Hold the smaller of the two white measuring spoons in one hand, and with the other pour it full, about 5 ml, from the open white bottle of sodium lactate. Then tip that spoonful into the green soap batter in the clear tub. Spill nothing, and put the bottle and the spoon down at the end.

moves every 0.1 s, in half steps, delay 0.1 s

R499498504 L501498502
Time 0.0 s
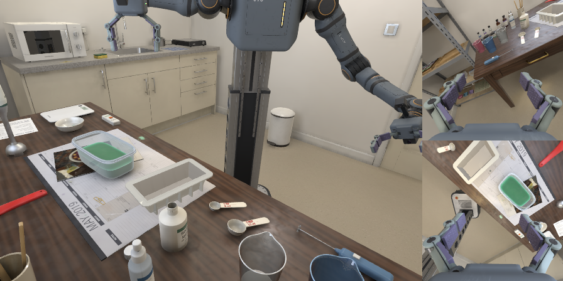C527 R447524436500600500400500495106e422483512 L632582406434526430443543570106e652547523

R500508494496500499500 L489498498501498502500
R498524475489500500500e497544492 L468498488504496505500
R499546449478498499500e500598477 L441496477508494510500
R501564425470500498500e508628469 L418496466513492512500
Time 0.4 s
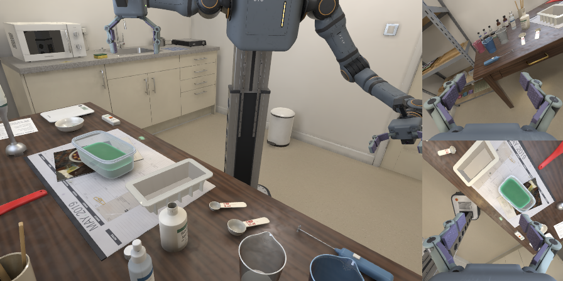C527 R447526434500600497400500495106e422484512 L629582405434526429441541570106e651548523

R507576408465500498500e518642466 L400498459514492516500
R515578399461504497500 L393496456517490517500
R525576398461506497500 L391496456517490517500
R535572396459508498500 L391496456517488517500
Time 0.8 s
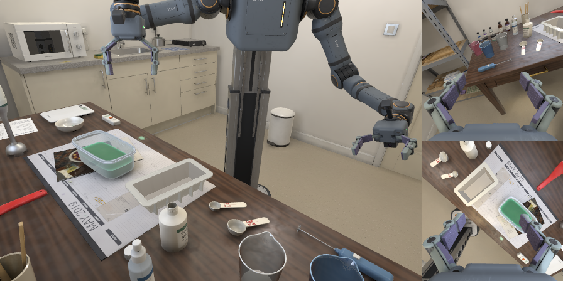C527 R448539418502597477400501496106e425506506 L612582398435526428434529570106e641555520

R544570397461510499500 L389496457517490517500
R551568399461512499500 L388496455515490518500
R556570403463514498500 L393496458515490518500
R564568407466514500500 L403498461514490516500
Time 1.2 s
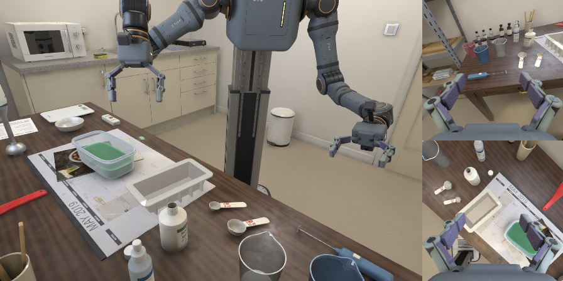C527 R455552400501590457400502501106e437530499 L593582390437527427428515567106e625561514

R571568413468516501500 L416498468514492514500
R577568419473514501500 L431496474510494511500
R582574428475514502500 L446496479510496509500
R584578438481510505500 L460496485506496506500
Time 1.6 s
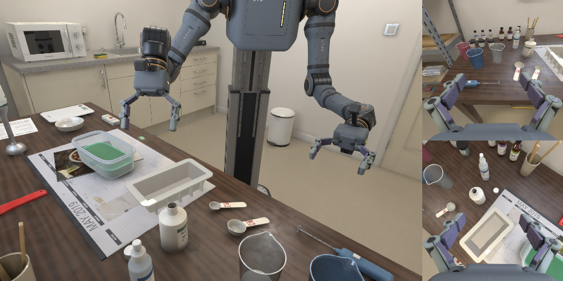C527 R466564385497582443400503509106e458547493 L579582384439527426423504564106e610562509

R579582448485508505500 L473498491504498505500
R570584458487504505500
R555580470491502503500
R540576481 L501496504500500500500
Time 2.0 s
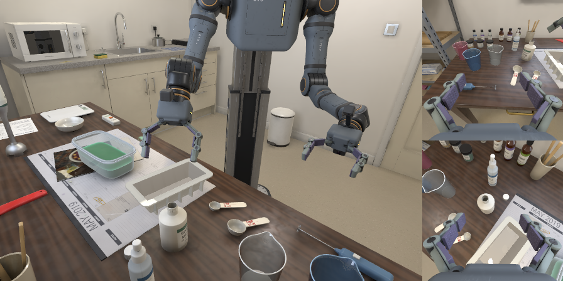C527 R478579375492577436401501514106e479556490 L574582382439527425422500563106e605562506

R524562489497500503500
R513550495
R506532498
hold
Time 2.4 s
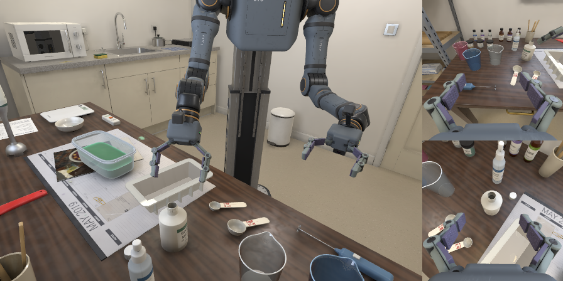C527 R483589373491575435401500514106e486557491 L574581382439527425422500563106e605562507

hold
L501498502
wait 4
R499496503
R499494504 L501496504
hold
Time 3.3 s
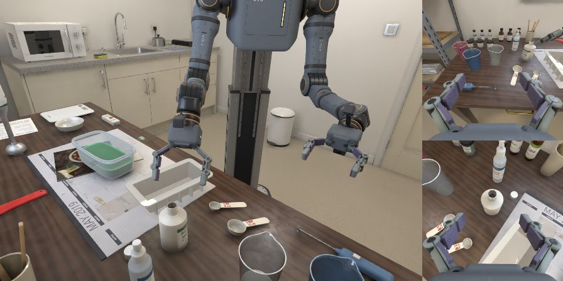C527 R483591373491575435401500514106e487558491 L574581382439527425422500563106e605562506

hold
R501498502
hold
R501498502500500500494
R499508492
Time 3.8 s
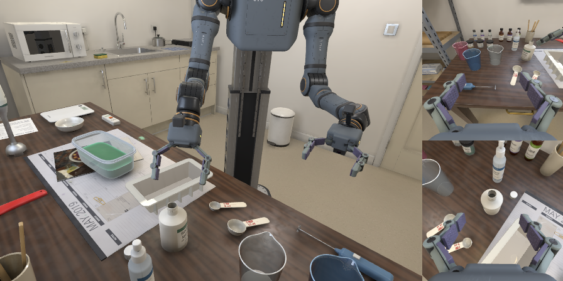C527 R483591373491575435401500514106e486558491 L574581383439527425422500563106e605562507

R498524477
R497542463
R496552453
R496554453
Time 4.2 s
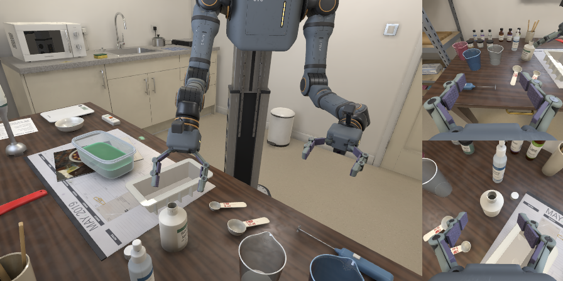C527 R482594370491575435401500514100e487556488 L574581383439527425422500563106e605562507

R494552455
R495542463
R496534472
R500520481
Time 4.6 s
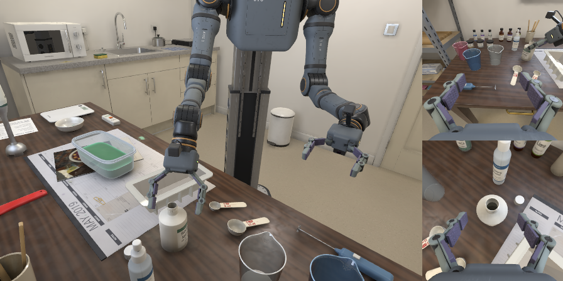C527 R481604361491576435401500514100e489552480 L574581382439527425422500563106e605562507

hold
hold
hold
hold
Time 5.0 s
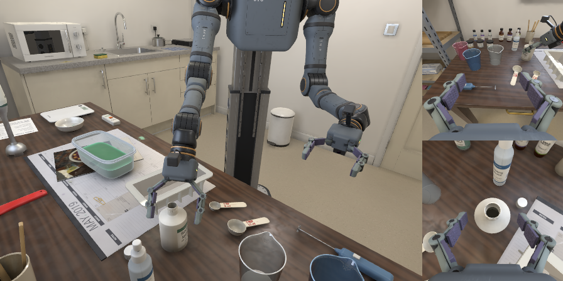C527 R481607359491575435401500514100e489549476 L574581383439527425422500563106e605562507

hold
R499498503500500500460
R499498503500500500460
R499496503500500500460
R501496502
R501496502500500500461
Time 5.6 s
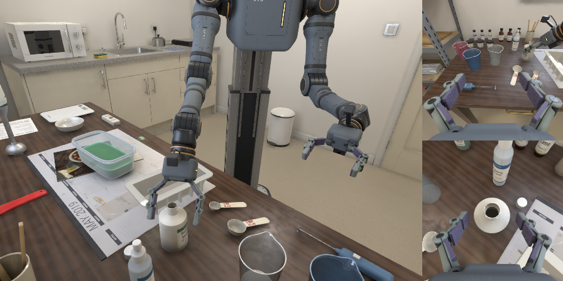C527 R481607359491575435401500514090e489549476 L574581383439527425422500563106e605562507

hold
hold
hold
R501492502
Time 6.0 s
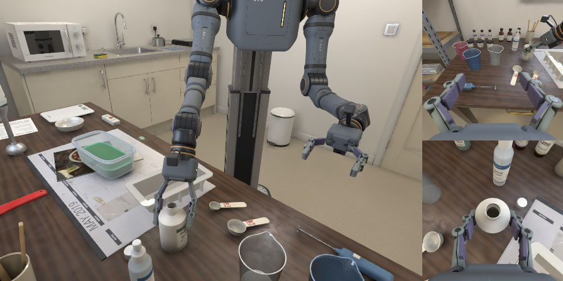C527 R481607359491576435401500514063e489549476 L574581383439527425422500563106e605562507

R501470502498500501492
R505444502498498501500
R525416504498490501500
R550410510500480500500
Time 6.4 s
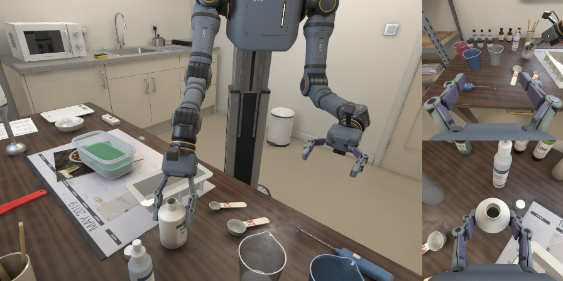C527 R481602358491575435401500513062e489550477 L574581382439527425422500563106e605562507

R581426513500466500500
R601448515500458500500
R614468514500454500500
R616474516499452498500
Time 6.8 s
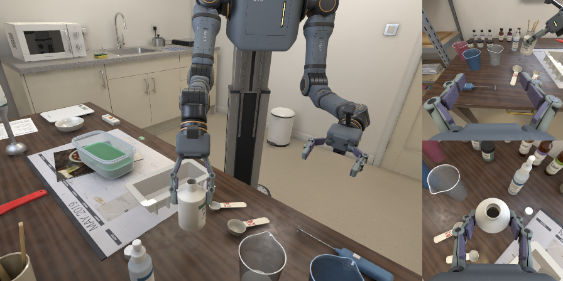C527 R494590360503576435400500494062e491551479 L574581383439527425422500563106e605562507

R618474515499452498500
R617474517497452499500
R617474517498452501500
R617474517498452501500
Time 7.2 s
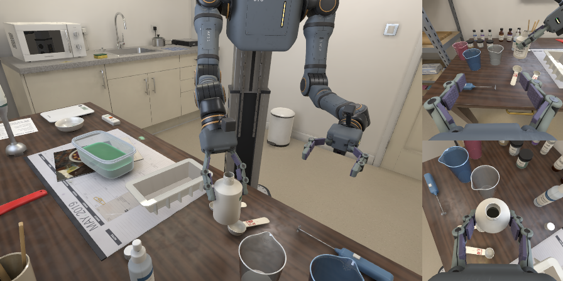C527 R514587362522575438406500467062e497552479 L574581382439527425422500563106e605562507

R617474517500450500500
R616474516499452498500
R615476518499452498500
R612476517499454498500
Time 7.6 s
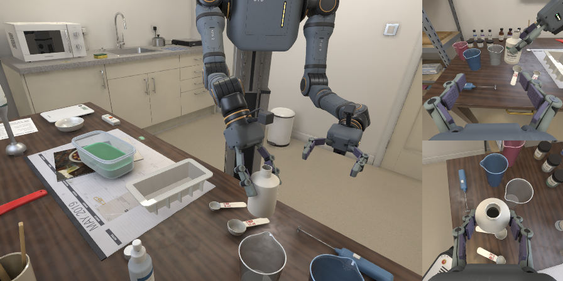C527 R534583364538575446419500442062e504549477 L574581383439527425422500563106e605562507

R607476519500454500500
R600476517500458500500
R585478516500464500500
R571482515500470500500
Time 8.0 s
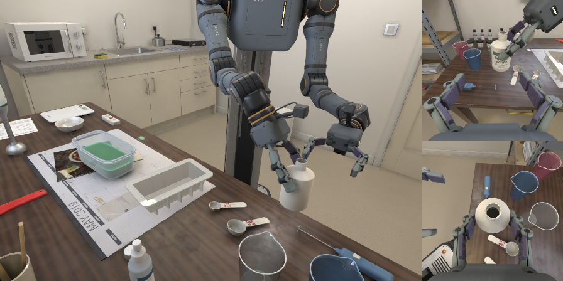C527 R553580367551575458437500422062e511544472 L574581383439527425422500563106e605562507

R551486511500478500500
R537488508499484498500
R519490506
hold
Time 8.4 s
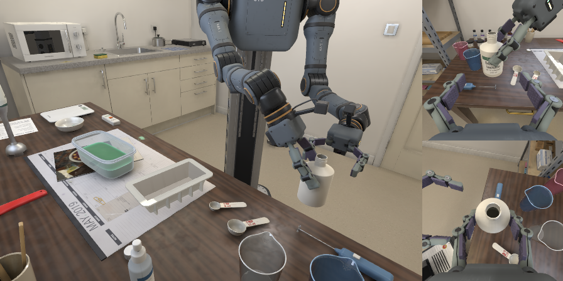C527 R562578368556575466448500415062e515539468 L574581383439527425422500563106e605562507

R499496504500498500500
hold
hold
R499496503
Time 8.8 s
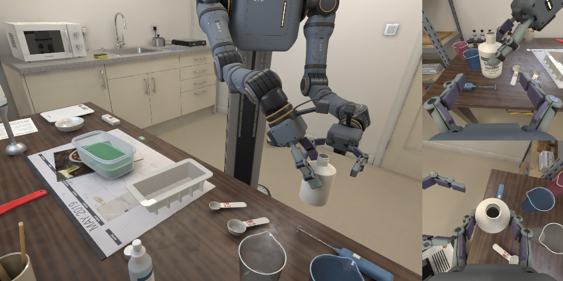C527 R562578368557575466449500414062e515539468 L574581383439527425422500563106e605562507

hold
L496498499500500500486
L486504484
L473510467
L464516453
L461518450
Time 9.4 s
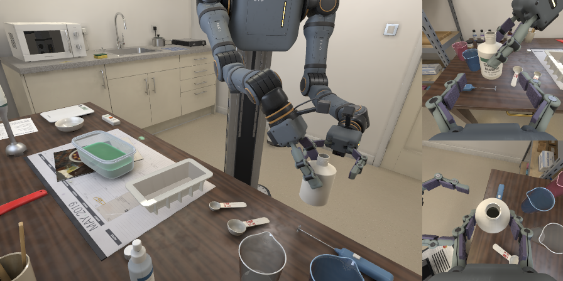C527 R562578368556575466449500414062e515538468 L573582380439527425423500563100e604561504

L460518453
L463514456
L468510465
L476506475
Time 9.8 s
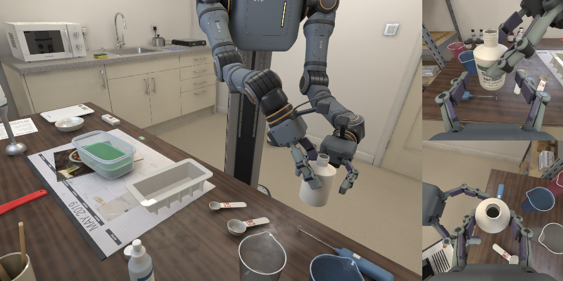C527 R562578368556575466449500414062e515539468 L566586371439527426423500563092e600558495

hold
L495500498
hold
L501496502500500500464
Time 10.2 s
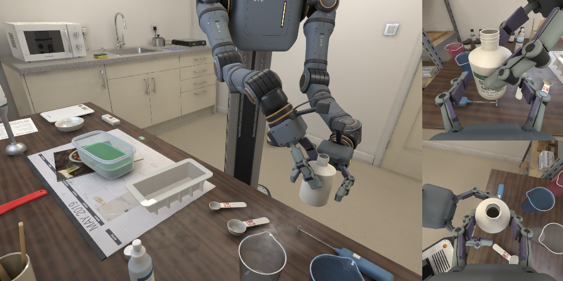C527 R562578368557575466449500414062e515539468 L563587368439527426423500563092e598555491

hold
hold
L499498503
hold
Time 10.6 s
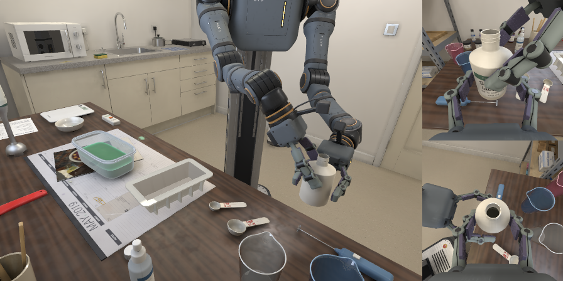C527 R562578368557575466449500414062e515539468 L563587368439527426423500563071e598555490

hold
hold
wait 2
L499496504500500500490
hold
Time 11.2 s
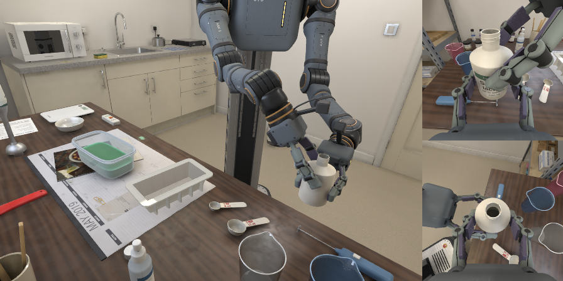C527 R562578368556576466449500414063e515539468 L563587368439527425422500563063e598555490

hold
hold
L499498503
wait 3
R499496504500500500526
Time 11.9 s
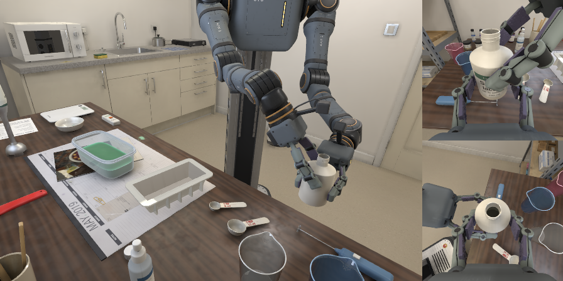C527 R562578368556576467449500414064e515539468 L563587368439527425422500563063e598555490

hold
hold
R499498503 L499494503
hold
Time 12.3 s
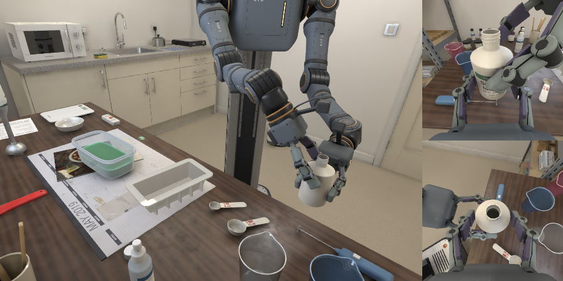C527 R562578368556576467449500414081e515538468 L563587368439528426423500563061e598555490

hold
R496494506 L499496503499500498504
R483476512
R468456522500502500500
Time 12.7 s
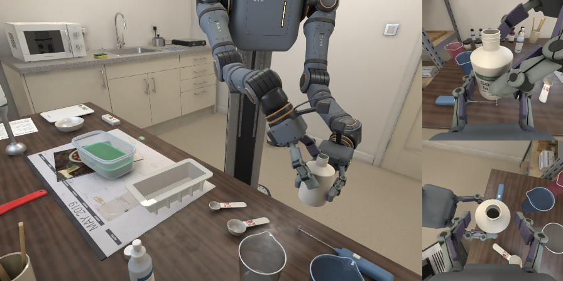C527 R562578368556576467449500414090e515538468 L563587368439528426423500563061e598555491

R447438530504506499500
R436436534508512499500
R436456529517522500500
R447482523525530499500
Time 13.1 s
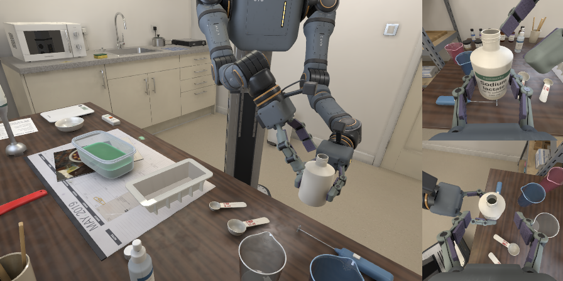C527 R553568373555576466445502417090e513543471 L563587368439528426423500563062e598555490

R457506517530536500500
R464516513530540500460
R468522512529540502460
R470524511529540502460
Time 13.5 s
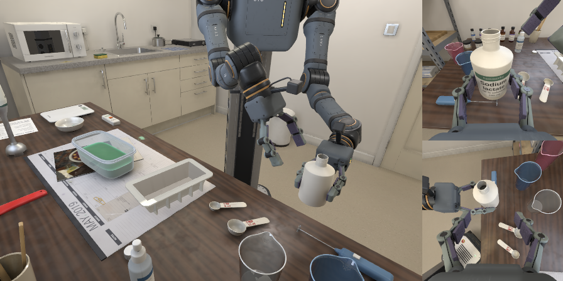C527 R546569375548581468429515432088e510544472 L563587368439528426422500563062e598555490

R471524513527540503460
R472526510527542503467
R474526511524542502500
R474528511524542502500
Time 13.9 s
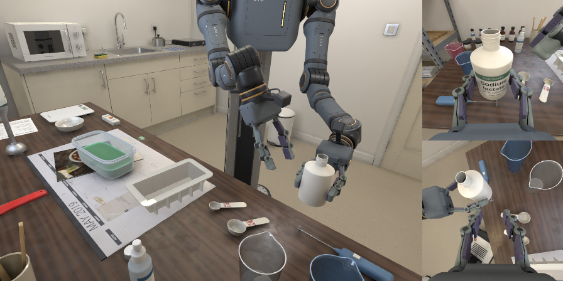C527 R541574377540587471414524454040e510545472 L563587368439528426422500563062e598555490

R474528511522542503500
R474528511521544505500
R474528511521544505500
R475528513519544506500
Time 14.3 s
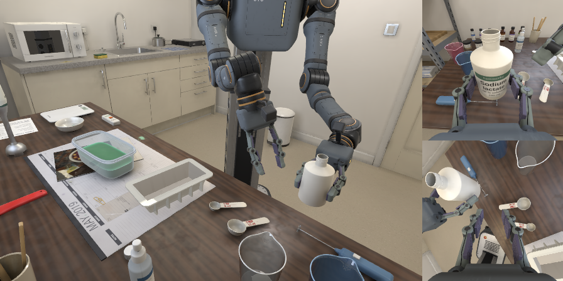C527 R537579378531591474406527481040e510545472 L563587368439528426422500563062e598555490

R475530513519544506500
R475528513517546507500
R475528513517546507500
R475526513515546505500
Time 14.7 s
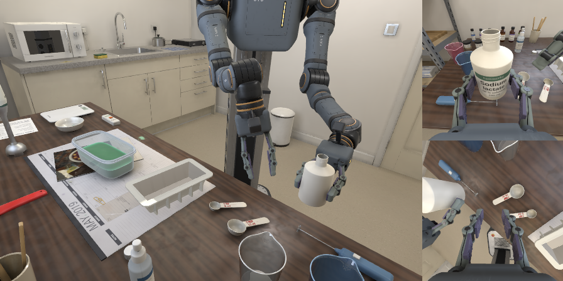C527 R532584380522595477403524510040e511545473 L563587368439528426422500563062e598555490

R475528513513546508500
R475526513513546508500
R476526515512546509500
R474526516512546509500
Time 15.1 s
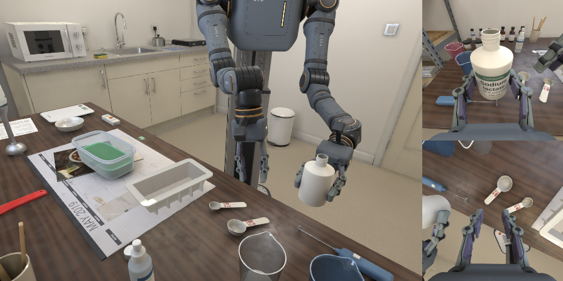C527 R528589382512597481409518538040e511545473 L563587368439528426422500563062e598555490

R474526516510546509500
R474526516508546510500
R476524515508546510500
R476524517506548511500
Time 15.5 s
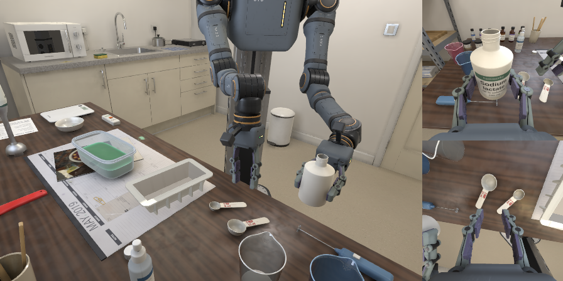C527 R524594384502599485422511562040e512545473 L563587368439528426422500563062e598555490

R476522517504548511500
R476522517502548512500
R476522517502546512500
R476520517503546514500
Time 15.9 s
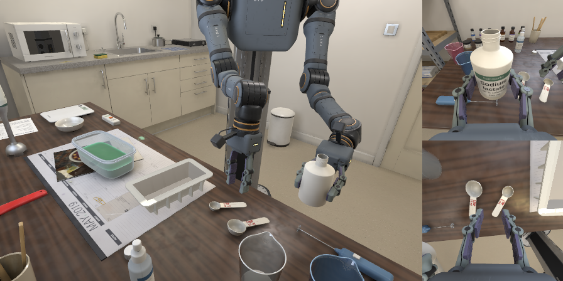C527 R520599386492599489443505582040e512545474 L563587368439528426422500563062e598555490

R476518517500544513500
R478516516498540513500
R482514515498534511500
R486510514499528509500
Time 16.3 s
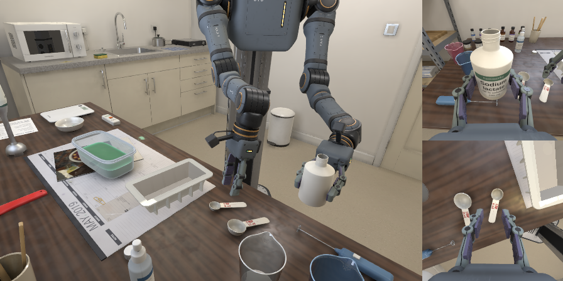C527 R516603389482598493465501594040e513545474 L563587368439528426422500563062e598555490

R489506510498522507500
R492504507498516505500
R494502506
hold
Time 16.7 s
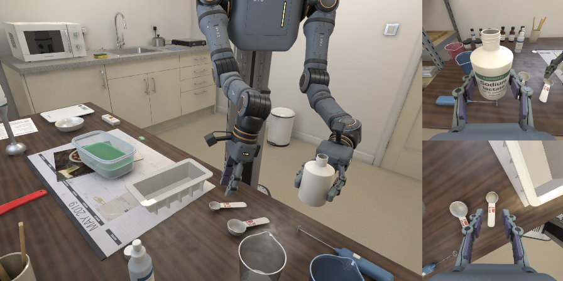C527 R514604390477597494477500597040e513545474 L563587368439528426422500563062e598555490

R499498504500502500500
hold
hold
hold
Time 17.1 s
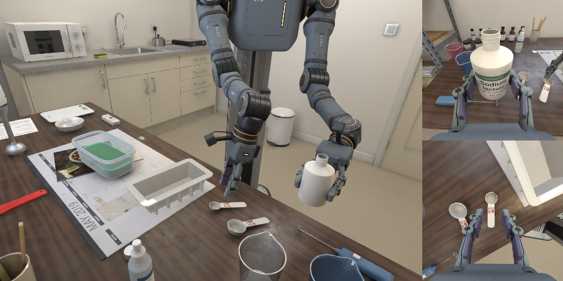C527 R514604390477597495479500598040e513545474 L563587368439528426422500563062e598555490

R510516505499500504496
R519536506497500510500
R526552508498500511500
R521552505497500510500
R512544504498500507500
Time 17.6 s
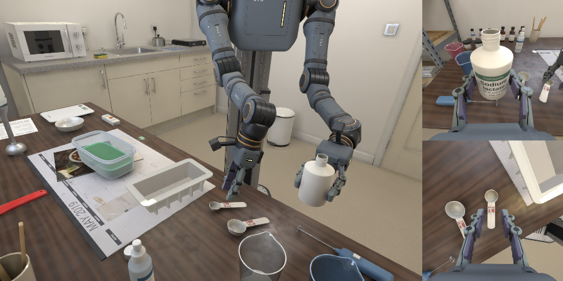C527 R516610391473596494479500598036e515544473 L563587368440528425422500563062e598555490

R503536503
R499522503
hold
hold
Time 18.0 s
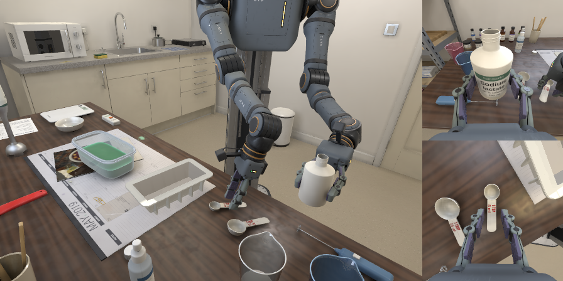C527 R518617391469595494479499598036e516542471 L563587368439528426422500563062e598555490

hold
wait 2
R498496505
hold
hold
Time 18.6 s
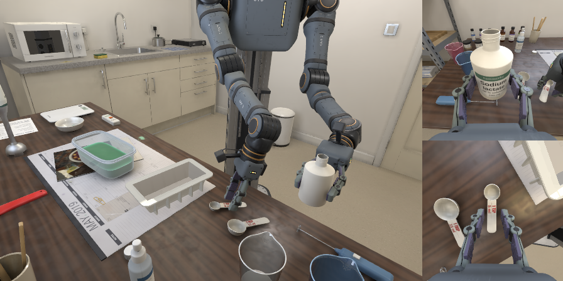C527 R518617390470595494479500598036e516542471 L563587368439528426422500563062e598555490

hold
hold
R499500504
R499502504
R499506504
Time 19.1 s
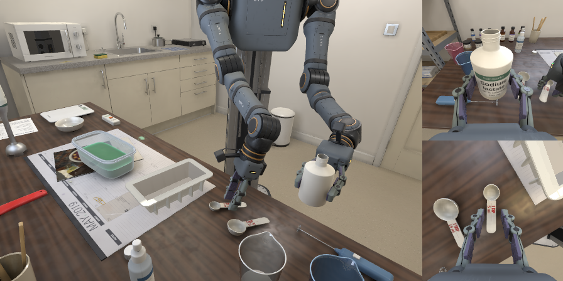C527 R518617391470595494479500598036e516542471 L563587368439528426422500563062e598555490

R499506503
R499506503
R499506503
R499508504
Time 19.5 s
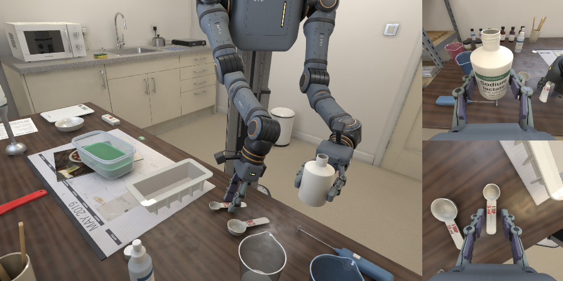C527 R518619391469595494479500598036e516541471 L563587368439528426422500563062e598555490

R499496504
hold
hold
hold
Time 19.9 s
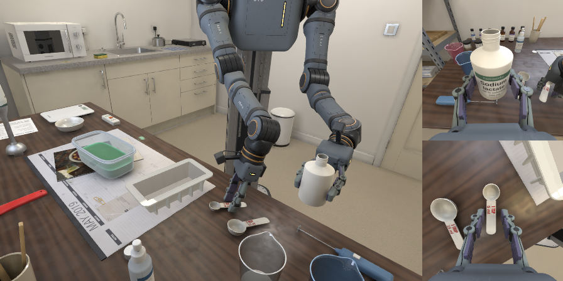C527 R518619391470595494479500598036e516541470 L563587368439528426422500563062e598555490

hold
L499496504
hold
hold
R499496504500500500478
